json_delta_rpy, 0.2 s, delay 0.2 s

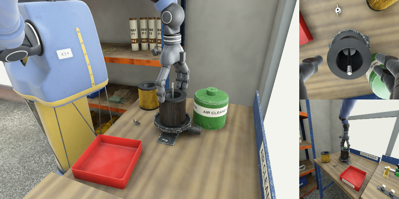R 681 70 187, 1 0 -100, 0 100 0, 118, tips 0 -71 177, 15 69 178, -15 70 178. Base. Camera 1050 -496 505, -58 67 -46, 77 63 -5

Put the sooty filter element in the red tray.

{"arm": {"position": {"x": -0.1, "y": 0.5, "z": -2.8}, "grip": 0.69, "thumb": {"thumb_x": 0.0, "thumb_y": 4.2, "thumb_z": -0.2}, "index": {"index_x": 0.0, "index_y": -3.4, "index_z": -0.2}, "middle": {"middle_x": 0.0, "middle_y": -3.5, "middle_z": -0.2}}}
